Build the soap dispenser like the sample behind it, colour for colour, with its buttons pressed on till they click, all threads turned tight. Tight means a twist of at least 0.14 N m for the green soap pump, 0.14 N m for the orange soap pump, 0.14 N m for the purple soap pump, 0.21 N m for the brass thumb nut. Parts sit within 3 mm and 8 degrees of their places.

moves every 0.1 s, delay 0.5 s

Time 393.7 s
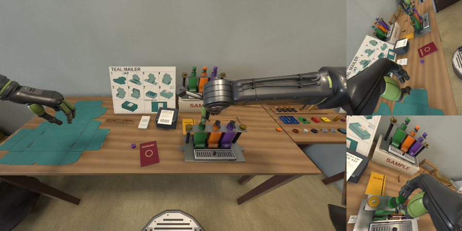C544 R535588338501600504539496592016t514528624i524561625m506558626r490543556l478542551e599528294 L401575323500600501412501453014t515468624i523439626m507439625r490460566l479461559e367552246 E500543

Rt499500500i500499500m500499500
Rt500498500i500502500m500502500
Rt500496500i500504500m500504500
Rt500492499i500511499m500514499r500499502l500499501
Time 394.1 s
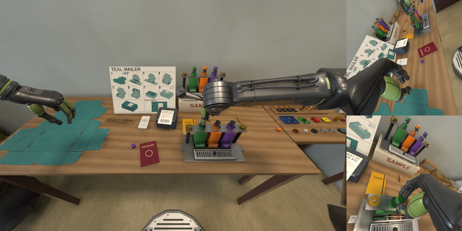C544 R535589338501600504539496592016t514528624i524561626m507558626r490543556l478542551e599529294 L401575323500600501412501453014t515468624i523439626m507439625r490460566l479461559e367552246 E500543

Rt501494500r500497503l501498505
Rt501499500i499506500m500508500r500498506l500499504
Ri499501500r500499504l501498504
Rl501499504
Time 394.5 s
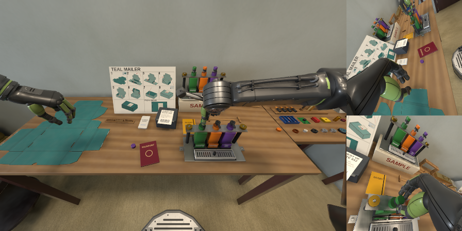C544 R535589338501600504539496592020t514526625i524562626m507559626r490543556l478542551e599529294 L401575323500600501412501453014t515468624i523439626m507439625r490460566l479461559e367552246 E500543

Rm500499500r500500502l501499504
R501496499r500500502
R501490499r500500502
R502489504499500500500r500500502
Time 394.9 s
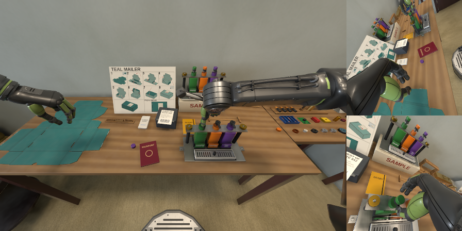C544 R535589338501600504539496592036t515521625i524572625m507572625r490540560l478540555e599529294 L401575323500600501412501453014t515468624i523439626m507439625r490460566l479461559e367552246 E500543

R505493512497500500500r500500502
R506498514497500500500r500500502
R505503511
R503507506499500500500
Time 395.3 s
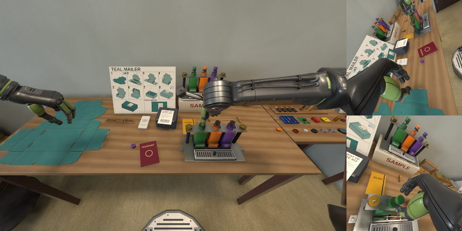C544 R535589338501600504539496592034t515522625i523571625m507571625r490540563l479539559e599529294 L401575323500600501412501453014t515468624i523439626m507439625r490460566l479461559e367552246 E500543

R502509501e500501501
R502513499t500502500
R502515499t501503500
R502517500t501503500
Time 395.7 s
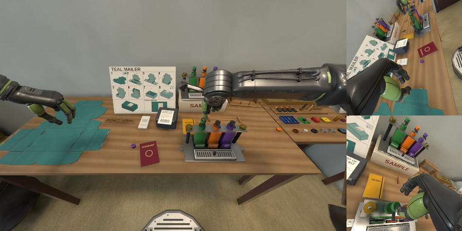C544 R537586343501600501539499592034t515522625i523571625m507571625r490540566l479539559e599528294 L401575323500600501412501453014t515468624i523439626m507439625r490460566l479461559e367552246 E500543

R503517500t502503500
hold
Rt503504501
hold
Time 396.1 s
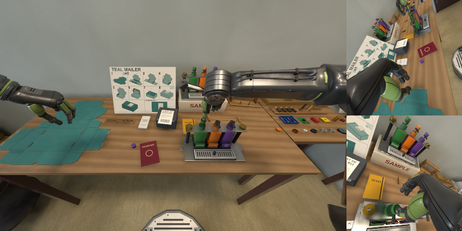C543 R537587345500600500539500592036t514520624i523571625m507571625r490540566l479539559e599529295 L401575323500600501412501453014t515468624i523439626m507439625r490460566l479461559e367552247 E500543

R503513500
R503507500
R503501501t503504500
R502495501
R501493500
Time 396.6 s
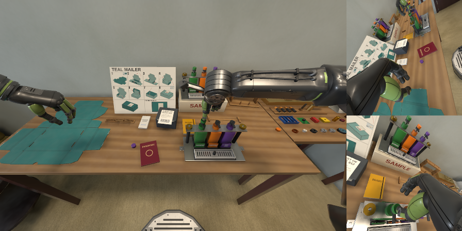C543 R537587345499600499538501592035t514521624i523571625m507571625r490540566l479539559e599529295 L401575323500600501412501453014t515468624i523439626m507439625r490460566l479461559e367552247 E500543

R500494498t499499500
R500497497501500500500t498497500
R501498498
hold
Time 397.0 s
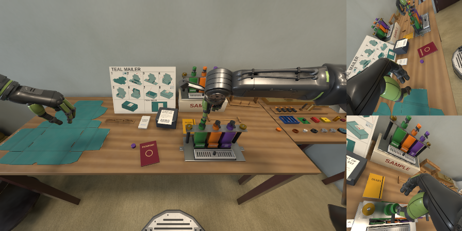C543 R537587344500600499539501592034t516522625i523571625m507571625r490540566l479539559e599529294 L401575323500600501412501453014t515468624i523439626m507439625r490460566l479461559e367552246 E500543

R502496500t500494500i500505500m500506500
R503490500
R512487500
R526489502500501500500t500498500e518497485
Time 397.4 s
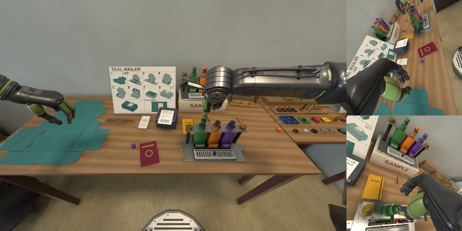C544 R537585344501600500539500592033t516523624i523571625m507571625r490540566l479539559e599528294 L401575323500600501412501453014t515468624i523439626m507439625r490460566l479461559e367552246 E500543

R542496504501502500500
R554504506501502500500
R561510507500502500500
R562512507500502500500e532518469
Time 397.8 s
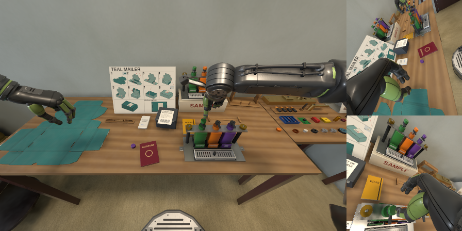C544 R538582344501600500539500592043t515518624i524576625m507576625r490540566l479539559e599527293 L401575323500600501412501453014t515468624i523439626m507439625r490460566l479461559e367552246 E500543

R561513507501502500500e528518469
R560513507e524518470
R560515507501502499500e520517472
R560515507e516517475
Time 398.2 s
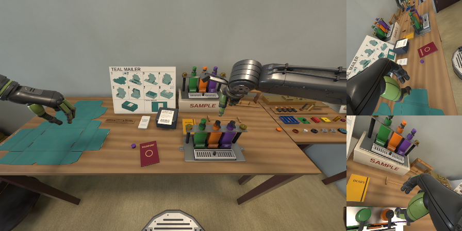C544 R557582347501600501541499591045t515517624i524576625m507577625r490540566l479539559e610530284 L401575323500600501412501453014t515468624i523439626m507439625r490460566l479461559e367552246 E500543

R561514507501502500500e513515477
R561514507501503500500e510511480
R560514507
R560514507501502499500
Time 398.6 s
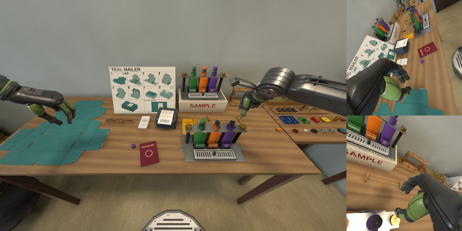C544 R581588350500600501543499590045t515517624i524576625m507577625r490540566l479539559e623538271 L401575323500600501412501453014t515468624i523439626m507439625r490460566l479461559e367552246 E500543

R560515507501502499500
R559516507501502499500
R557520507501502500500
R555525507501502500500e497505509
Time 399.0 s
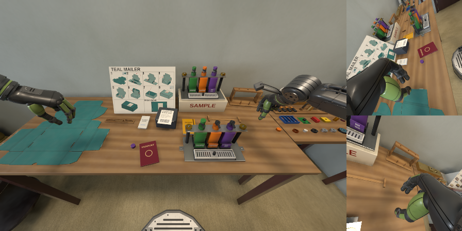C544 R611595354501600502546498589045t515517624i524576625m507577625r490540566l479539559e628544261 L400575323500600501412501453014t515468624i523439626m507439625r490460566l479461559e367552246 E500543

R548532507501502499500e495507514
R537539506e493509517
R524539503501501500500
R511531501
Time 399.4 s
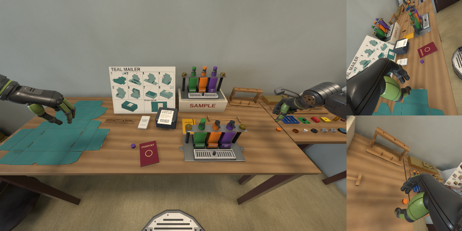C544 R637603357502600502549497587045t515517624i524576625m507577625r490540566l479539559e630548258 L400575323500600501412501453014t515468624i523439626m507439625r490460566l479461559e367552246 E500543

R502519500
R499506500
hold
hold
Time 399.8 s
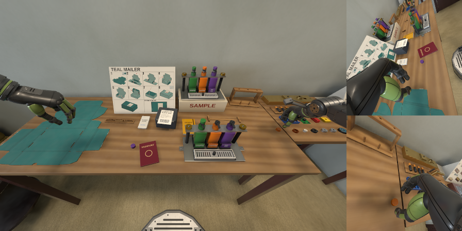C544 R657618359502600502551497586045t515517624i524576625m507577625r490540566l479539559e628552264 L400575323500600501412500453014t515468624i523439626m507439625r490460566l479461559e367552246 E500543

R499499500
R499502500t500506500i500496500m500495500
R499508500
R499512500t500505500i500496500m500495500
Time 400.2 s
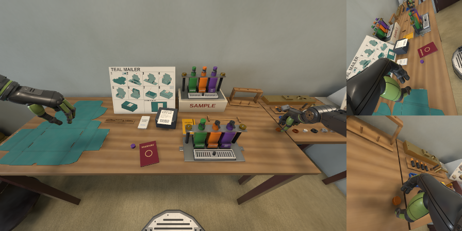C544 R659625359502600503551496586045t515517624i524576625m507577625r490540566l479539559e627555267 L400575323500600501412501453014t515468624i523439626m507439625r490460566l479461559e367552246 E500543

R499513500t500505500i500496500m500495500
R500509500t500504500i500496500m500495500
Rt500504500i500496501m500495500
R500502498t500505500i500496501m500495500
Rt500506500i500495500m500495500
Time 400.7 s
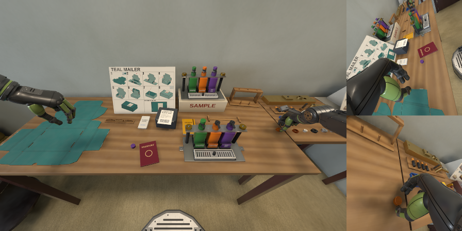C544 R658627359502600503551496586040t515520625i523574625m507575625r490540566l479539559e626556267 L400575323500600501412500453014t515468624i523439626m507439625r490460566l479461559e367552246 E500543

Rt500506500i500493500m500494500
Rt500507500i500493500m500494500
R501502500t500507500i500494500m500494500
Rt500504499i500497499m500498499
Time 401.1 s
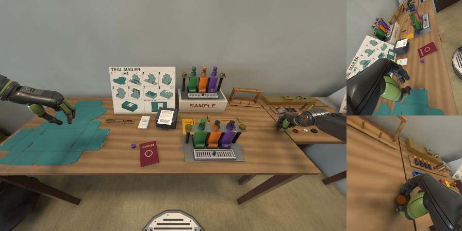C544 R658631360502600503551496586029t515524625i523569625m507567625r490540566l479539559e626557269 L401575323500600501412501453014t515468624i523439626m507439625r490460566l479461559e367552246 E500543

Rt501510497i500496498m499497498r500500499
Rt502516495i499495498m499494497r500500497l500501498
R501502499t502520494i499493498m499493497l501500497
R501496499t502518495r500500497l501500497
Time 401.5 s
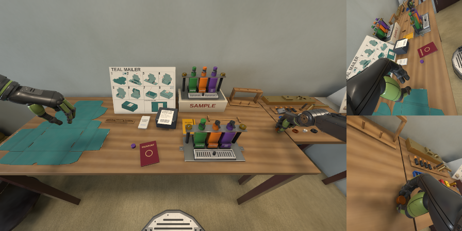C543 R658631360502600503551497586019t515527625i524562626m507561626r490540566l479539559e626557269 L401575323500600501412501453014t515468624i523439626m507439625r490460566l479461559e367552246 E500543

R500486499r500500497l501501498
R492472498i498492497m500492496r500500497l500500498
R480459495501499500500t501516495r500500497l500500498
R467454491
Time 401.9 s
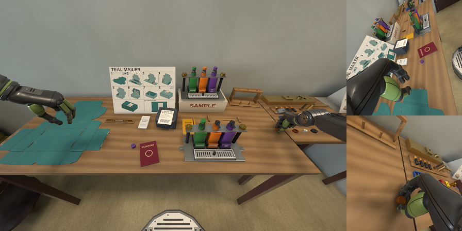C543 R658631360502600503551497586017t515527625i524560625m506560626r490540565l479539559e626557269 L401575323500600501412501453014t515468624i523439626m507439625r490460566l479461559e367552246 E500543

R454458489500498500500m500492497r500501497l500501498e507485479
R446466488
R442473487499498500500
R441477486499497500500r499501499l500501499
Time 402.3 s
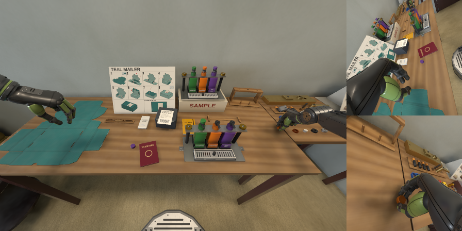C544 R656625359502600503551497586016t515529625i524560626m506560626r490540561l479540555e626555266 L400575323500600501412500453014t515468624i523439626m507439625r490460566l479461559e366552246 E500543

R440479487
R439480486499498501500
R438479486499497501500r500501499l500501499e495488511
R439479487499497500500
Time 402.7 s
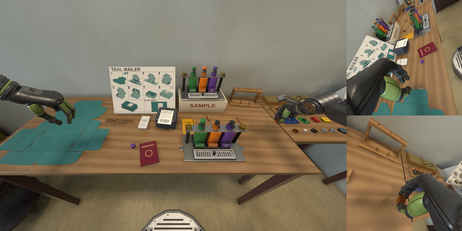C543 R638608356502600504549495587016t515529625i524560625m506560625r490541558l479540553e630549257 L400575323500600501412501453014t515468624i523439626m507439625r490460566l479461559e367552246 E500543

R439479487499498500500
R439480486499498501500
R440480486499497501500
R440480487500497500500e480476529
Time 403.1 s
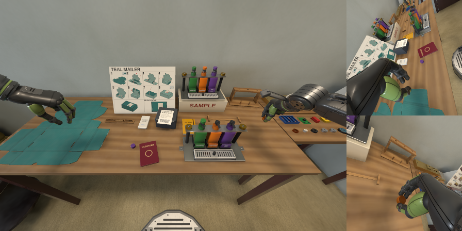C544 R612598350502600504546495588016t515529625i524560625m506560625r490542557l478541552e630548256 L400575323500600501412501453014t515468624i523439626m507439625r490460566l479461559e367552246 E500543

R440481487500498500500
R445487487499498501500
R454496489499498501500
R469504492
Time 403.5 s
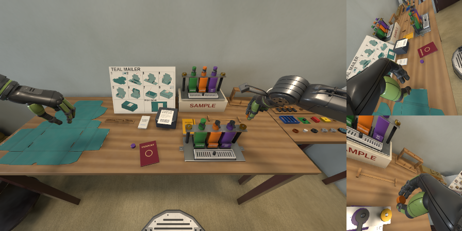C544 R585589345502600504543496590016t515529625i524560625m506560625r490542556l478542551e627541264 L401575323500600501412501453014t515468624i523439626m507439625r490460566l479461559e367552246 E500543

R486510496
R497511498e497501504
hold
hold
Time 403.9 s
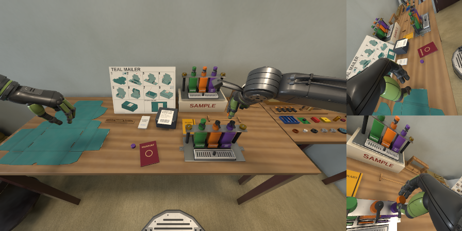C544 R562582341502600504540495591016t515529625i524560625m506560625r490542556l478542551e616532278 L401575323500600501411501453014t515468624i523439626m507439625r490460566l479461559e367552246 E500543

hold
R501502501500499501500
R502505501
R503506500501500501500
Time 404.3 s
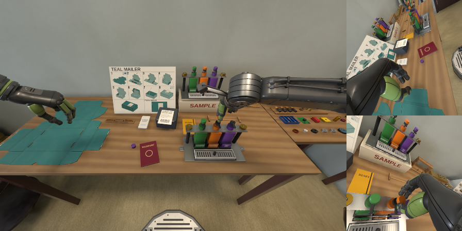C544 R551585338501600503539496592016t515529625i524560625m506560625r490542556l478542551e611531284 L401575323500600501412501453014t515468624i523439626m507439625r490460566l479461559e367552246 E500543

R502505499t500516496
R501504499
R500503499
hold
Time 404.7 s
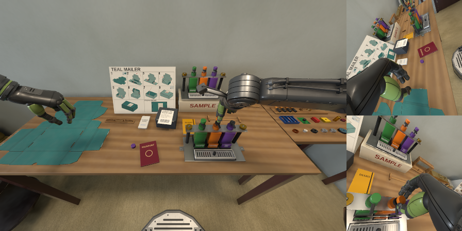C544 R550586338501600503539497592016t515529625i524560625m506560625r490542556l478542551e611531284 L401575323500600501412501453014t515468624i523439626m507439625r490460566l479461559e367552246 E500543

R501500499
hold
hold
Rt500509498i499496499m500496499
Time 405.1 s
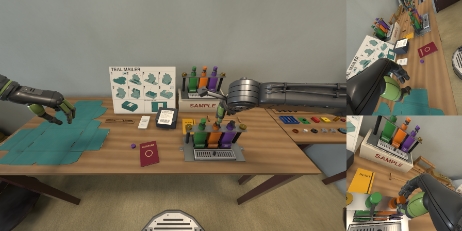C544 R551589339500600504539496592016t515529625i524560625m506560625r490542556l478542551e612532284 L401575323500600501412501453014t515468624i523439626m507439625r490460566l479461559e367552246 E500543

Rt499500500i500499500m500499500
Rt500498500i500502500m500502500
Rt500496500i500504500m500504500
Rt501492499i500511499m500511499r500499502l500499501
Rt501494500i500510500r500497503l501498505
Rt501498500i500506500m500506500r500499506l500499503
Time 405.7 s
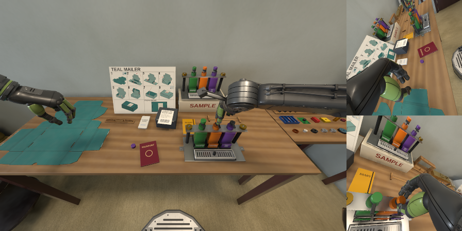C544 R551589339500600504539496592016t514529625i524560625m506561625r490542556l478542551e612533284 L401575323500600501412501453014t515468624i523439626m507439625r490460566l479461559e367552246 E500543

Rt500501500m500501500r500499504l501498503
Rl501498503
Rr500500502
R501496499r500500502
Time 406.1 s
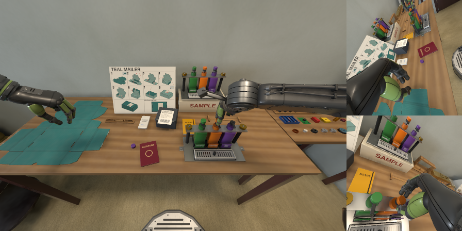C544 R551589339500600504539496592027t514524625i524565625m506566626r490542557l478542551e612533284 L401575323500600501412501453014t515468624i523439626m507439625r490460566l479461559e367552246 E500543

R501490499r500500502l500500502
R503488503499500500500r500500502
R506493510498500500500r500500502
R507499513497500500500l500501501
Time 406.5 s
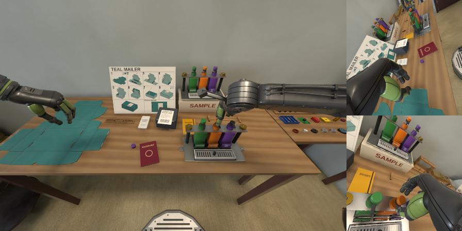C544 R551589339500600504539496592035t515522625i524571625m506572625r490540562l479539556e612533284 L401575323500600501412501453014t515468624i523439626m507439625r490460566l479461559e367552246 E500543

R506503511
R504506506499500500500
R503509502
R502512500t500503499
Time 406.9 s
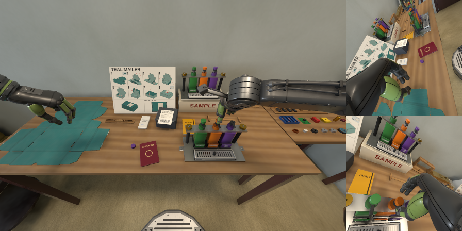C544 R551586339500600504539497592034t515522625i524571625m506572625r490540564l479538559e612532283 L401575323500600501412501453014t515468624i523439626m507439625r490460566l479461559e367552246 E500543

R502515499t501505499
R503517500
Rt502505500e499502502
Rt502505501
